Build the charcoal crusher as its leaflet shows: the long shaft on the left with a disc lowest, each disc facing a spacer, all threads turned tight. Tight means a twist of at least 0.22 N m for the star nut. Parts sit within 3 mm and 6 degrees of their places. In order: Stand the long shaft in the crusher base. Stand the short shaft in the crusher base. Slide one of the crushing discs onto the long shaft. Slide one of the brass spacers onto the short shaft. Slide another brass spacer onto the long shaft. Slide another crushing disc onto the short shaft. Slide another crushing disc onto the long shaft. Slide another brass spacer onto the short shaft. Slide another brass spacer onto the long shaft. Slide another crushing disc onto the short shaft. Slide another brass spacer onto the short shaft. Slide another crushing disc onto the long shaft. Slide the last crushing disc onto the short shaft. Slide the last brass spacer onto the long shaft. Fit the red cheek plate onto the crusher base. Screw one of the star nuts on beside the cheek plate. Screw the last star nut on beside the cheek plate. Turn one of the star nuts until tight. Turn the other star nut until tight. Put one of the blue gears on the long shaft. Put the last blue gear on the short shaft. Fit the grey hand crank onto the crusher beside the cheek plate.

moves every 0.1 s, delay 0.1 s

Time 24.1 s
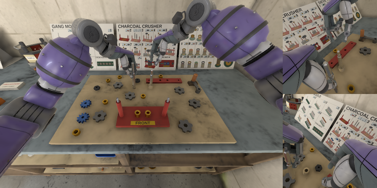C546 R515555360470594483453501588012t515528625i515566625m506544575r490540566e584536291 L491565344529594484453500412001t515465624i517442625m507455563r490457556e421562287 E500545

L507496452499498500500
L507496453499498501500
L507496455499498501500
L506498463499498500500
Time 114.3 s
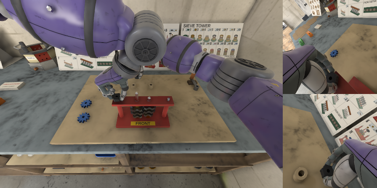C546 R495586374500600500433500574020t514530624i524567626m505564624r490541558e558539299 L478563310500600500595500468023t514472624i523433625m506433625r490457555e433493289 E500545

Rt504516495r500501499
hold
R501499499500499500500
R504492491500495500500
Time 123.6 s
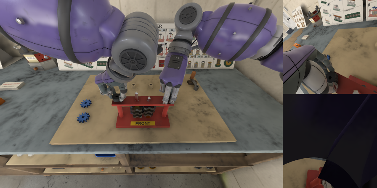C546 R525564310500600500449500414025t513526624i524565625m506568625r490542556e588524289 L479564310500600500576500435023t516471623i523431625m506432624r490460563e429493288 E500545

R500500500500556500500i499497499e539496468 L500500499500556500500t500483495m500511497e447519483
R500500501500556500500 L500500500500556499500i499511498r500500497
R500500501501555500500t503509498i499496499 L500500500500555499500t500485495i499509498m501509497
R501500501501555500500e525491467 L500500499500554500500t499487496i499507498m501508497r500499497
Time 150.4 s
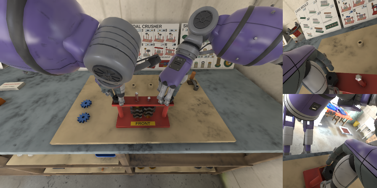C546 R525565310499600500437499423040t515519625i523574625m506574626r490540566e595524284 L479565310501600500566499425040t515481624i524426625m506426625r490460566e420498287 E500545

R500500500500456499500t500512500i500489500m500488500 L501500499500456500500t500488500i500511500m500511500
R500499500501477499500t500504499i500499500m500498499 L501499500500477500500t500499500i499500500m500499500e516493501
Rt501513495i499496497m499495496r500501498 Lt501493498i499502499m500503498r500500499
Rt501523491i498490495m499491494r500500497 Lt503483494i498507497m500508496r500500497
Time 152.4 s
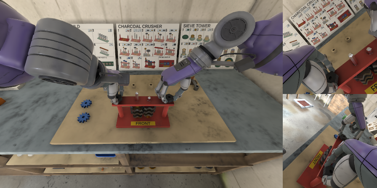C546 R525565310500600499400500498019t517531623i524563625m506567625r490543556e608522272 L479565310500600500486500401024t516472624i524433625m505432625r489457556e402504277 E500545

R501499502501530500500 L501499500500530499500
R501499502501530500500 L501500500500530500500
R502499502501529500500t498524491 L501500500500529500500
R502499502500529500500 L501499500500529500500t501478493i498512497m500512496e490506490
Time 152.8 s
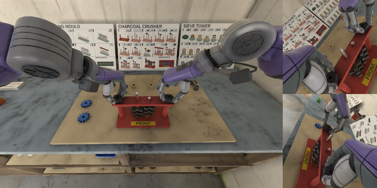C546 R525565310500600500409500541019t518531624i524564625m506566625r490543556e612519266 L479565310500600500444500417024t516472623i524433625m505432625r489457556e393509270 E500545

R502499502500530499500 L501499500500529500500t500475491i498513496m500513495
R503499503501530499500e497488501 L501500499500530500500i498514496
R503499503501529499500 L501500499500530500500t498475491m501512495
R503499502501526499500 L502500499500526500500
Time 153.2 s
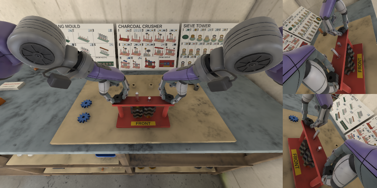C546 R525565310500600500435500576019t518531624i524564625m506566625r490543556e612516265 L479565310501600501414501448024t518472624i523432625m505433625r489457556e390513267 E500545

R503499503501519499500 L501500499500518500500
R503499503500512500500 L500499501500512500500
R504499502500510499500 L501500501500510501500t496476491i498509497m500510496
R504499502500510499500 L501500501500510501500
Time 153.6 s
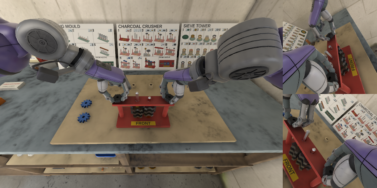C546 R524565310499600500456500590019t517531624i524563625m506567625r490543556e610514268 L479565310501600500404501472021t518471624i524436624m506434624r489457556e390516269 E500545

R504499502500511499500t498524491m499484494 L501499501500510500500
R504499502500514499500 L501500501500514500500t494476492m500511496e505500506
R504499502500522499500 L501500501500522501500t493476491i499508498
R504499502500528499500e480487517 L501500501500527501500
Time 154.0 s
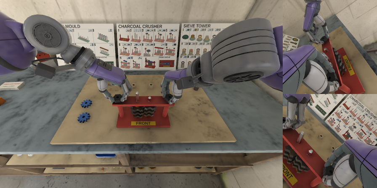C546 R524565310499600499474500597019t516531624i524563625m506567626r490543556e607512271 L479565310501600500400501491019t520470624i523436624m505434624r489457556e392516271 E500545

R505499502500530498500e477486519 L501500501500529500500t490477491i500509498
R505499502500526498500e477489517 L501500501500526500500t488478491
R501500500500499500500e501501500 L501500500500499500500t487475490i499512496m501513495
Re510504493
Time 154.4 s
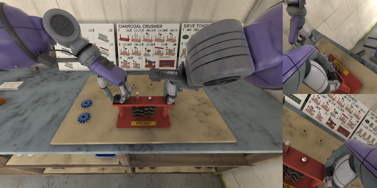C546 R524565310499600499508501600019t512530624i524561624m506567626r490543556e598508278 L479565310502600499403502524019t523469623i524436625m505435624r489457556e397519277 E500545

Lt486475490i499512497m500514495
Li499510497
hold
hold
R502500500500508499500 L501500501500506501500
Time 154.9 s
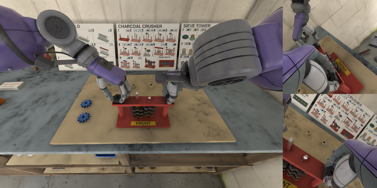C546 R524565310498600500499500600019t514530624i523562624m506567626r490543556e600509277 L479565310502600500401502515019t520470624i524437625m505435625r489457556e394518275 E500545

R502500501500519499500t502524491i498490497m500484493 L501500501500513501500
R503500502499526499500 L501500501500517500500
R503500502499528499500e476489515 L501500500501519500500
R504500501500522499500t507523492i499493498 L501500500501516501500
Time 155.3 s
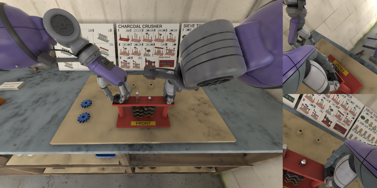C546 R523565310498600500522501598019t510530624i523561624m507568626r490543556e594507281 L479565310502600499404502529019t521470624i524437625m505435625r489457556e397520278 E500545

R504500500500516499500t510523492i499495498 L501500500500511501500t486473489i499511497
R505500500499512499500 L501500500500508501500
R501500500500496500500t512523492 L501500500500498500500
hold
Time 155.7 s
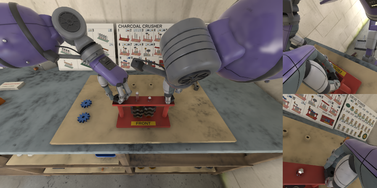C546 R523565310498600500545501589019t508530623i524559624m507568626r490543556e588505285 L479565310502600500410502544018t523469624i524436625m504436625r489457556e400520280 E500545

hold
Rt511523492i498494498 L501500500
Lm502514495
Rt512524491 L500500500500500500500
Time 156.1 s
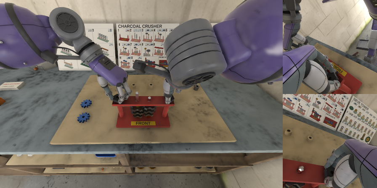C546 R523565310498600500538501593019t510530624i524560624m507568625r490543556e589505284 L479565310502600500408502539018t522470624i525437625m505436625r489457556e398520279 E500545

R501500500 L500500500
Rt513524491
hold
R502500500t510517495i498496499m499488496 Lt489480493i499508498m500510496
R505499499500501500500t503505499i500499500m500496499 L501500499500500501500t496494499i500502500m500503499
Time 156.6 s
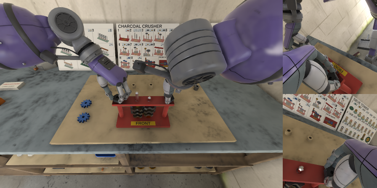C546 R523565310498600500538501593019t511530624i524560624m507568625r490543556e589505284 L479565310502600500407502538019t523470624i525437625m506435626r489457556e398521279 E500545

R507499499500499500500t500499500i500501500m500501500 L501500499500497501500t500501500i500499500m500499500
R507500499500498500500i500501500m500501500 L501499499500496500500t500501500i500499500
R506500499500497500500t499499500i499502500m500502500 L500499499500495500500t499502500i500498500m500498500
R505500499500496499500t499499500i499502500m500502500 L500499499500494500500t499502500i500498500m500498500
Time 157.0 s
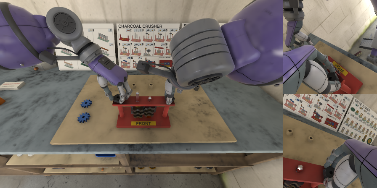C546 R524565310497600500534500594023t511527624i525562625m507569626r490543556e592506282 L479564310502600500406502533022t523472624i525435626m506434626r489457556e398520278 E500545

R505500499500491499500t500494500i499507500m500506500r500499502 L501499499500494500500t498506500i500494500m501494500r500501502
R505500500500475500500t502490500i499512500m499506500r500499505 L501500499500496501500t495509500i499491500m501490499r500501505
R504500500500460500500t504490500i498513500m499503500r500498507e537513471 L501500500t494508500m501491499r501502507
R502500500501454500500t503496500r500498506e537514467 L501500500500500500500m500496500r501502506
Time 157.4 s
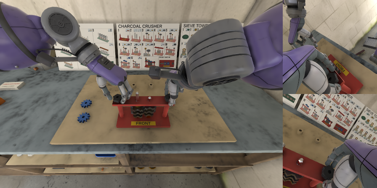C546 R525565310498600500507501600038t512520624i525572625m507575626r490542559e598508279 L479564310501600500403501526037t520479624i524427626m506425625r489458559e396520277 E500545

R499499500501452500500t502507500i499497500m500495499r500499506 Lt497502500m500501500r500501505
R499500500501452500500t501514500i500489500m500490499 Lr500500503
R500500500502457501500m500487499 L500500501t498500500r500500502
R500499501502472502500t500504500i500490500m500499500
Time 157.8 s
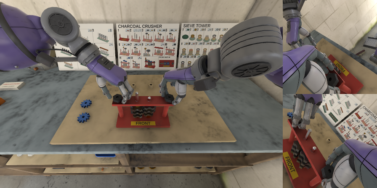C546 R525565310499600500441500581028t515526624i524570625m506570625r490540566e611515266 L479564310502600500403502526042t516482624i524425626m506425625r490460565e396520277 E500545

Rt500499500i500499500m500499500
R500499499500498500500t498511497i499495499m500496498r500500498
R500500499t500522493i498491497m499489496r500500497
Rt501528490i498486496m499486495
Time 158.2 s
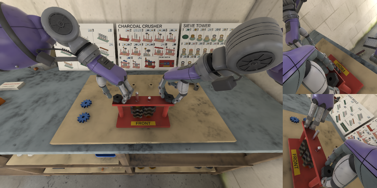C546 R525565310498600501429498570026t516528624i524569626m506568626r490540565e613517264 L479564310502600500403502526042t515482624i524425626m506425625r490460566e396520277 E500545

R500500500500502500500m499487495r500500497
R500500500499510500500t500523492r500500497
R501499500499518500500t499518494i499490497m500490496e495492504
R501499500500522500500r500500497
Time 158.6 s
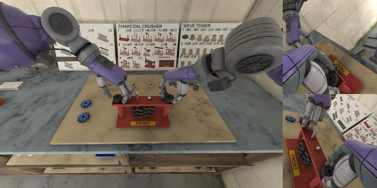C546 R525565310498600500436499577024t515529624i524568625m506568625r490540561e612517264 L479564310502600500403501526042t515482624i524425626m506425625r490460566e396520277 E500545

R501500500500523500500t503520494i499490497m500488496
R501500501500523500500t505522493i498489497m500486495r500501497
R501499500499524500500t506520494i498491498m500487496r500501497
R499499500499523500500t506522493i498490498m500491497
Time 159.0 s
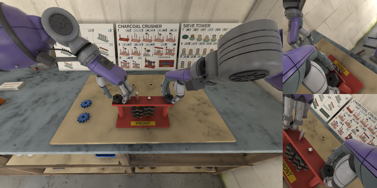C546 R525565310498600500466499594019t512531624i524566625m506564624r490541558e609514268 L479564310502600500403501526042t515482624i524425626m506425625r490460566e396520277 E500545

R498499500500523500500t507524491i498488496r500501499e482488516
R499499500500524500500t510525491m499490496r500501499
R500499500499524500500t513527490i498487496m499487495r500502499
R501499500499523499500t516527491
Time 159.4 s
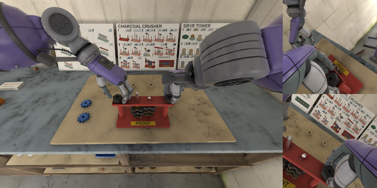C546 R525565310497600500500500600017t505532623i525564624m507565625r490542556e602510275 L479564310502600500403501526042t515482624i524425626m506425625r490460566e396520277 E500545

R501499500500523499500t518527490m499485494
R501499500500518500500t520526490i496488496e483490510
R501499500499512500500t522525491i496489497m499486495
R500500500500496500500t522524492
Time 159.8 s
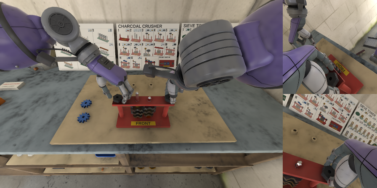C546 R525565310498600501527500596016t504533623i525563624m507565625r490543556e595507280 L479564310502600500403501526042t515482624i524425626m506425625r490460566e396520277 E500545

hold
hold
Ri496487496m498486495
R500500500
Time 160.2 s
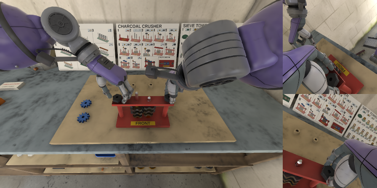C546 R525565310498600501520500598017t506532623i525563625m507564625r490543556e596507280 L479564310502600500403501526042t515482624i524425626m506425625r490460566e396520277 E500545

Rt512514497i498493498m499492498 L499494500t500504500i500495500m500495500
Rt501502500i500499500m501499500 L498481501500499500500
R500499499t501500500i500501500m501501500 L489477505500497500500
Rt501499500i500502500m501502500 L472486511500494500500m500499500
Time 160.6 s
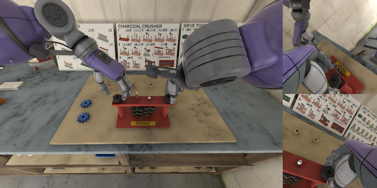C546 R525565310497600501521500598019t504531623i525564625m506565626r490543556e596507279 L478559310502600501403502525049t515485624i524421626m507420625r490460566e396519276 E500545

Rt502498500i500503500m500502499 L459499517500493501500e484502482
Rt502497500i500503500m500502499 L455510519500493501500e485506483
R501494501500499500500t506490500i500509499m500507499r500498503 L455517520500492501500e487509485
R502481502500496500500t509487501i499511500m500510500r500499505 L456520519500492501500e488511485
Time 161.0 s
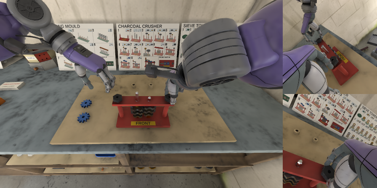C546 R525565310498600501521500598025t505528623i526568626m507568625r490543556e596507280 L460560318501600500401501514050t515486624i524420626m507420625r490460566e390520270 E500545

R509476508500489500500t511488500i498509499m500506500r500499505 L457520518500493500500e490510488
R523484520499478499500t506497500i498502500r500499506 L456522518500492501500e493510491
R535499529499470499500t502503500i499500500r500498506 L461527517500492501500e495509494
R539511532500468500500t500509500i500497500m499498499r500499504 L468534515500493501500e496510494
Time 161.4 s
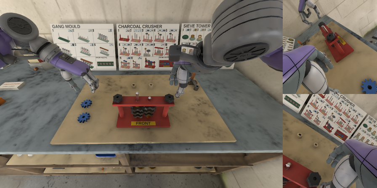C546 R532557316499600499497501600044t516517624i524577625m507575625r490541563e604507272 L441570326501600500400501502050t515486624i524420626m507420625r490460566e386524265 E500545

R539518532500468500500t500501500i500499500m499499500r500499502 L476535511500494501500
R539521532501468500500t500502500i500496500m500496500r500500501 L485532506501494501500
R539522532501468500500i500500501m500500501 L494522502
R539521532501468499500t500506500i500498500m500498500r500500499 L499510500
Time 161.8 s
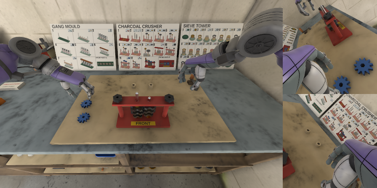C546 R548565330499600498452501587037t515521624i524574625m506573625r490540566e616519259 L432584330500600500400500493050t515486624i524420626m507420625r490460566e384529263 E500545

R539521533501468499500t500501500i500498500m500499500r499500500 L500502501500499500500
R538521533501467499500t500502500m500497500r500500499
R536520531501468500500t500498500i500499500m500499500r500500501
R533518528501471500500t500502500i500499500m500499500
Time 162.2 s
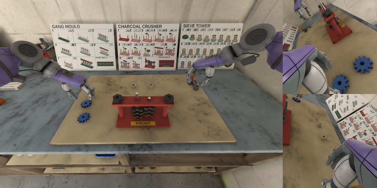C546 R565574344500600498417501555033t515524624i524572625m506571625r490540565e614525264 L432585330500600501400500492050t515486624i524420626m507420625r490460566e384530263 E500545

R531516526501474499500t500499500m500501500
R527513522501478499500
R520510517501484499500
R511506509501491499500
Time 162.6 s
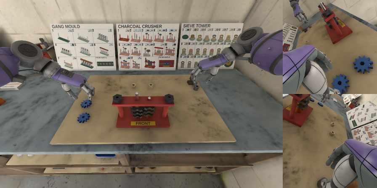C546 R577581354500600499402500522033t515523624i524571625m506572625r490540566e602531279 L432585330500600501400500492050t515486624i524420626m507420625r490460566e384530263 E500545

hold
R502500500
hold
L500502500
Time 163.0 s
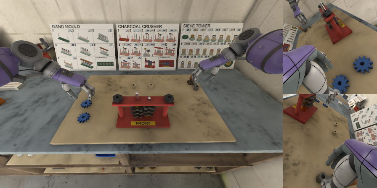C546 R579582356500600500401500517034t515523624i524571625m506572625r490540566e597532283 L432585330500600501400500492050t515486624i524420626m507420625r490460566e384530263 E500545

L500508498
L500515497499499500500
L500519498
L500518499t500497500i500503500m500503500
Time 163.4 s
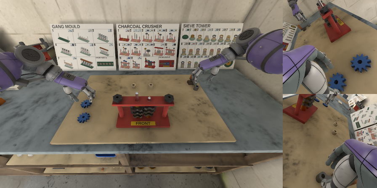C546 R579582356501600500401501517034t515523624i524571625m506572625r490540566e597532283 L432590329500600500400500491050t515486624i524420626m507420625r490460566e384531262 E500545

L500514500t500491500i500509500m500509500
L500509500i500509500m500509500
L500504500t501493499i499503499m500503499
Lt501487497i499504498m499503498r500499498
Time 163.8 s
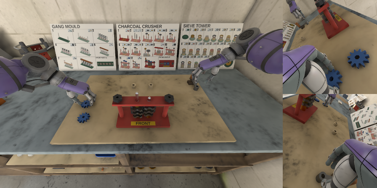C546 R579582356501600500401501517034t515523624i524571625m506572625r490540566e597532283 L432595329500600500400500491039t515481625i524427626m507427626r490460566e384534263 E500545

Lt502479495i499508498m499507497r500500497
Lt502479495i499509498m499509497r500500497
Lt502479495i499512498m500511497r500500497
L500499500r500500497
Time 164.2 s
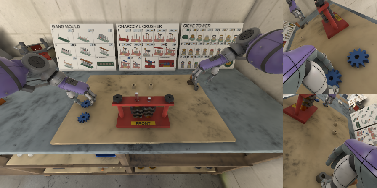C546 R579582356501600500401501517034t515523624i524571625m506572625r490540566e597532283 L432595329500600500400500491036t515478624i523427625m506427624r490460563e384534263 E500545

L500492500r500500497
L500484500r500499497e499492499
L500481500e499490499
L500483500t501478494r500499497
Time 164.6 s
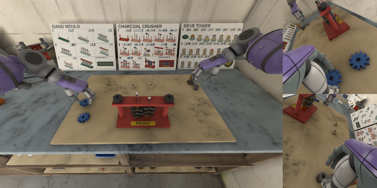C546 R579582356501600500401501517034t515523624i524571625m506572625r490540566e597532283 L432590329500600500400500491035t515478624i523428625m507428624r490459559e384532262 E500545

L500490500
hold
Li500510498r500499499
hold
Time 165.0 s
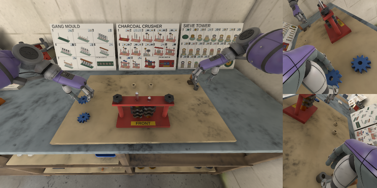C546 R579582355501600500401501517034t515523624i524571625m506572625r490540566e597532283 L432587329500600500400500491035t514478624i523428625m507427625r490458556e384530262 E500545

L500497500
L502488500500496500500
L504476499500491500500
L511467496500486500500
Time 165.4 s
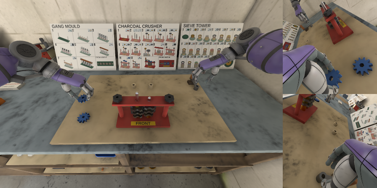C546 R579582355501600500401501517034t515523624i524571625m506572625r490540566e597532283 L432583329500600500401500487035t514478624i524428625m507427625r490457556e384530262 E500545

L520462493500483499500
L530465491500483499500
L536473489500483500500e500487496
L541478488500482500500e501486499
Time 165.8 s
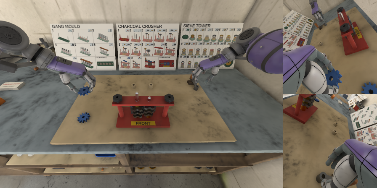C546 R579582356501600500401501517034t515523624i524571625m506572625r490540566e597532283 L442569326500600500407500464035t514478624i524428625m507427625r490457556e381525257 E500545

L543481487499482499500e504487505
L543483487499482499500e507487510
L543482488500482499500e510484514
L543483487500482499500e516480519
